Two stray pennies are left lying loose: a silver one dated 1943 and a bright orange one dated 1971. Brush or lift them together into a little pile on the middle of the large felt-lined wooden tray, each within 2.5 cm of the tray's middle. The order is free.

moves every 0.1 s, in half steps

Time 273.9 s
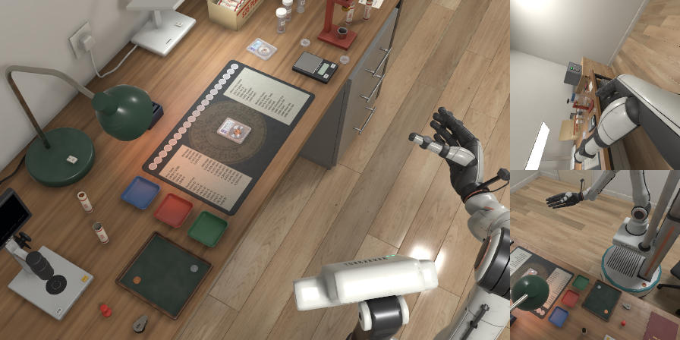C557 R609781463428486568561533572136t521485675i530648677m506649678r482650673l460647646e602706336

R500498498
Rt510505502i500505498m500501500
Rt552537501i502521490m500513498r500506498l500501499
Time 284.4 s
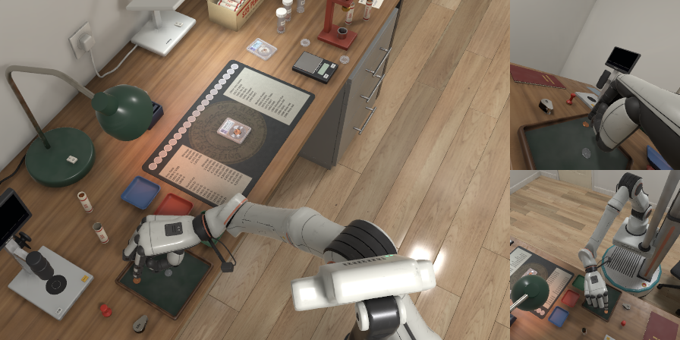C557 R427817381445581479419442491000t530563614i524568677m508562606r486557594l468555584e546720347

R502508498
R500520496
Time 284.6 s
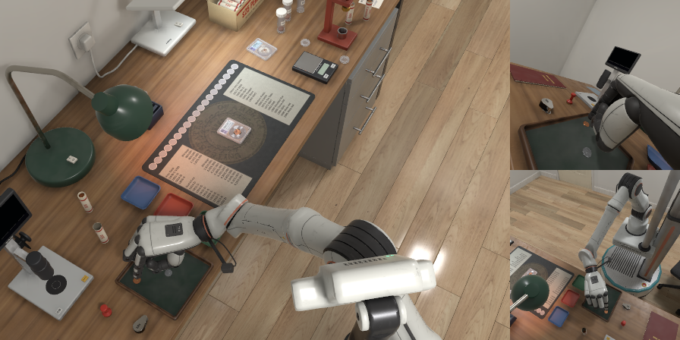C557 R427819381445581479419442491000t530563614i524568677m508562606r486557594l468555584e546720347

R500526496
R502524498
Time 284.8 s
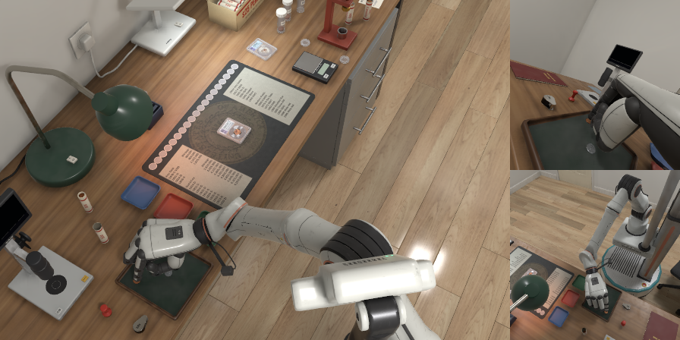C557 R427821380445581479419442491000t530563614i524568677m508562606r486557594l468555584e544722348

R502518498
R502512500
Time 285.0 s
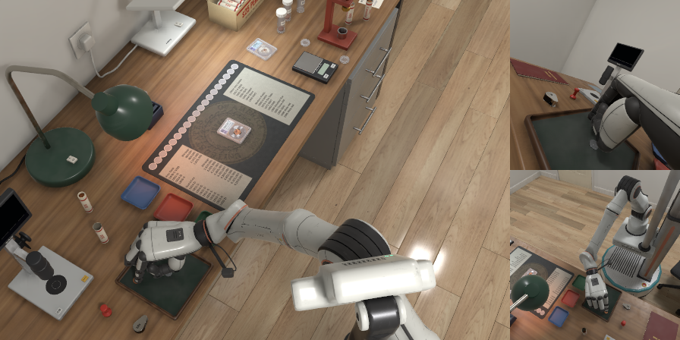C557 R427823380445580479419442491000t530563614i524568677m508562606r486557594l468555584e544723349

R508504502500502500500
R518502503
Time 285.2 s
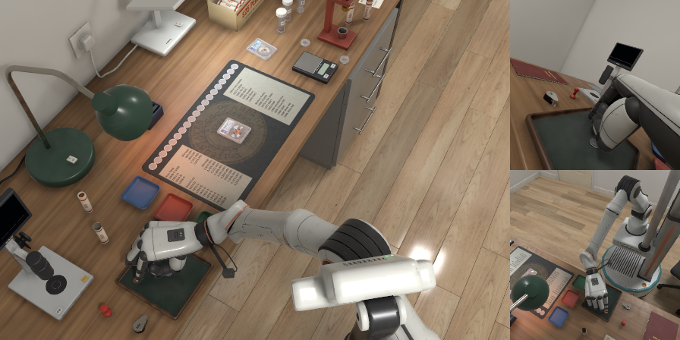C557 R427824380444580479419442492000t530563614i524569677m508562606r486557594l468555584e544723349

R528502505502502498500
R536502507502504498500
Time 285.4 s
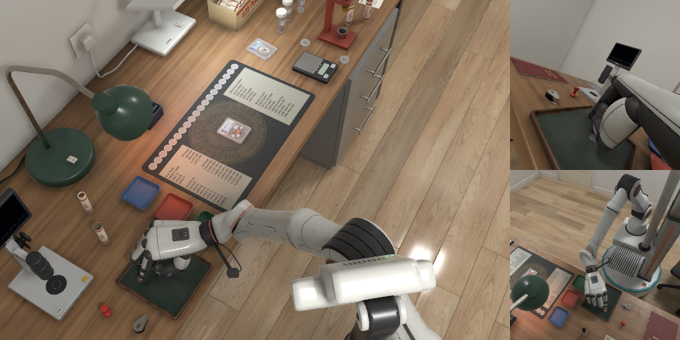C557 R430824381444581480419442492000t530563614i524570677m508562606r486557594l468555584e545722348

R542502507500504498500i500498499
R544502509500504498500i501497499
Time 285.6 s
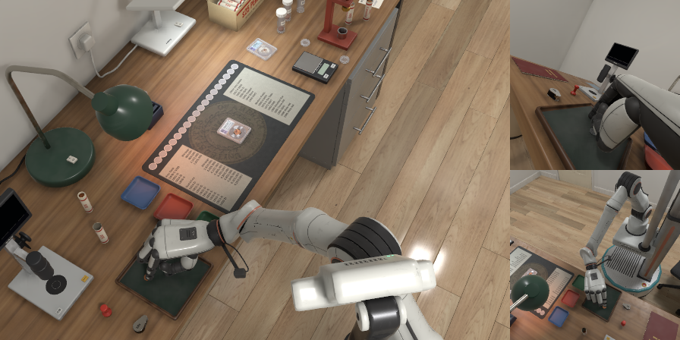C557 R435824383444581481418442494000t530563614i524570677m508562606r486557594l468555584e547720348

R540500509500504498500
R534500505i500499500
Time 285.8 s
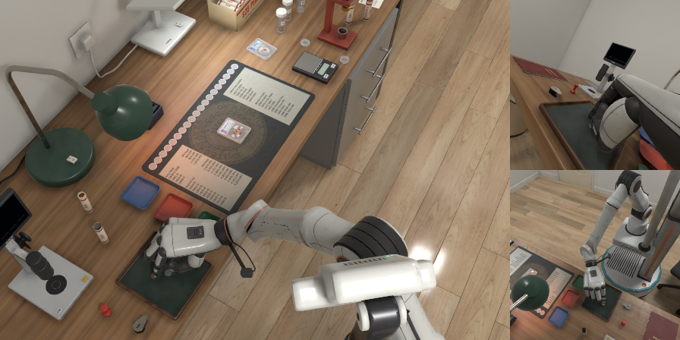C557 R438824383444581482418443495000t530563614i525570677m508562606r486557594l468555584e550718348

R524502503500502498500i500498499
R516502502i500496498
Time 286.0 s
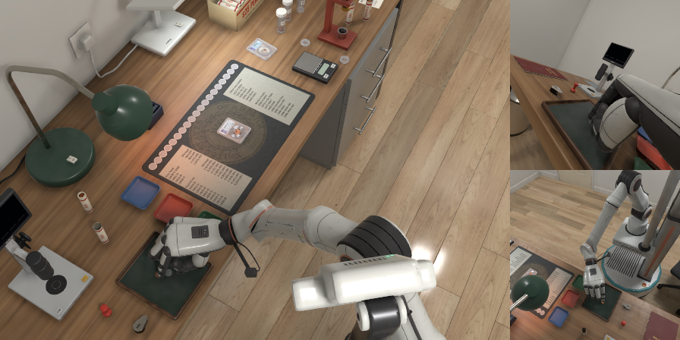C557 R441824384444581483418443496000t530563614i524570677m508562606r486557594l468555584e551718347

Ri501495498
Ri501494498
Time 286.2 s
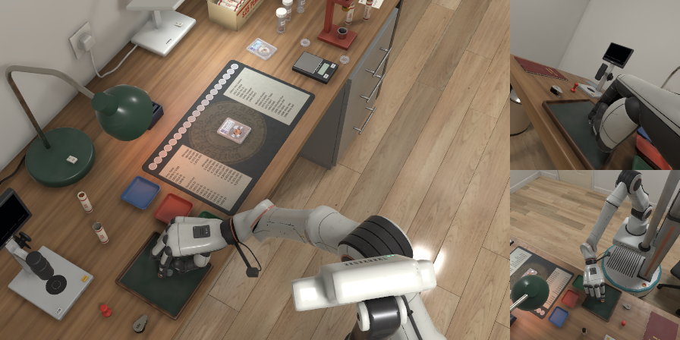C557 R442824384444581483418443496000t530563614i524568676m508562606r486557594l468555584e551717347

Ri501496499
hold
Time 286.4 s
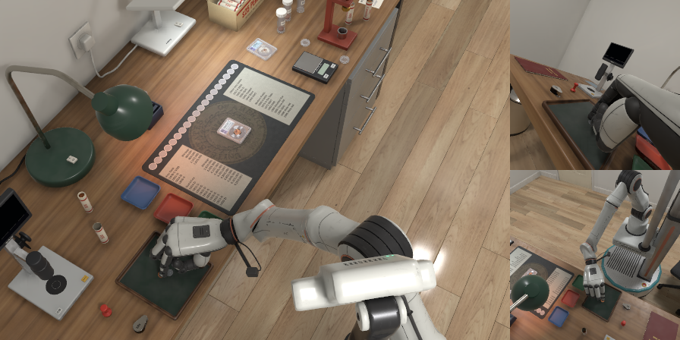C557 R442824384444581483418443496000t530563614i525567676m508562606r486557594l468555584e551717347

Ri501495498
R502500498i500496498
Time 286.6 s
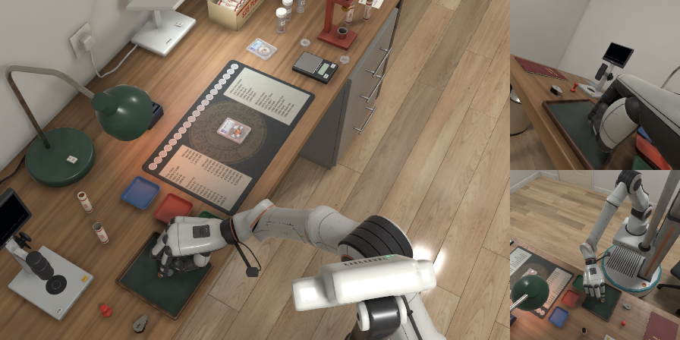C557 R442824384444581482418443496000t530563614i525566676m508562606r486557594l468555584e551717347

R504494498
R504486498i500496499
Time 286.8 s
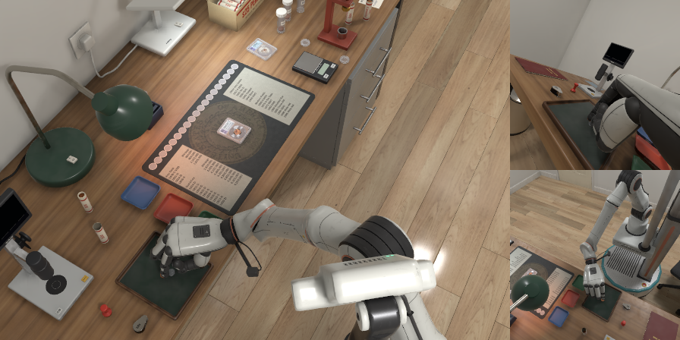C557 R442823384445582482418443496000t530563614i525564675m508562606r486557594l468555584e552717347

R506470500i500498500
R510452500i500501501
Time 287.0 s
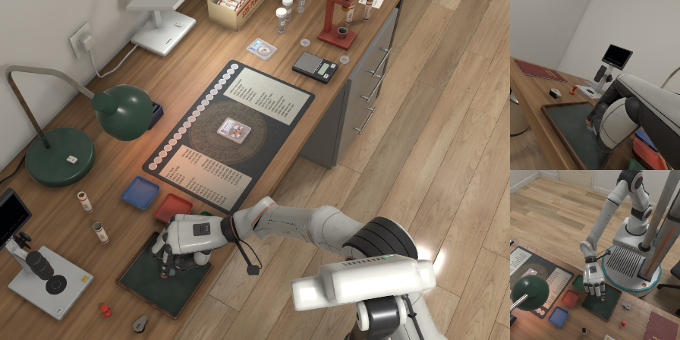C557 R443819384445581483418443496000t530563614i525564675m508562606r486557594l468555584e553716346

R522440497i499505502
R536434497
